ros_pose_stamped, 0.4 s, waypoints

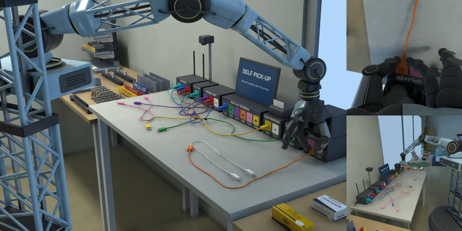R 543 -754 55, 4 -9 -100, 32 94 -7, 12, tips 0 -20 175, 30 95 176, 0 15 177, -30 95 176. Base. Camera -931 -1195 705, 78 53 -33, 55 -83 -4
pose: {position: {x: 0.5426, y: -0.7539, z: 0.0554}, orientation: {x: 0.162, y: 0.986, z: -0.041, w: 0.026}}
gripper: {position: 0.0117}
thumb: {thumb_x: 0.0000, thumb_y: -0.0204, thumb_z: 0.1754}
index: {index_x: 0.0303, index_y: 0.0947, index_z: 0.1765}
middle: {middle_x: 0.0000, middle_y: 0.0146, middle_z: 0.1772}
ring: {ring_x: -0.0303, ring_y: 0.0950, ring_z: 0.1762}
base: {forward: 0.0000, left: 0.0000, turn_left: 0.000}

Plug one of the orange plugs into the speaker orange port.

pose: {position: {x: 0.5509, y: -0.7555, z: 0.0554}, orientation: {x: 0.164, y: 0.985, z: -0.042, w: 0.028}}
gripper: {position: 0.0008}
thumb: {thumb_x: 0.0000, thumb_y: 0.0106, thumb_z: 0.1594}
index: {index_x: 0.0303, index_y: 0.0957, index_z: 0.1760}
middle: {middle_x: 0.0000, middle_y: -0.0287, middle_z: 0.1500}
ring: {ring_x: -0.0303, ring_y: 0.0959, ring_z: 0.1757}
base: {forward: 0.0001, left: 0.0000, turn_left: 0.000}
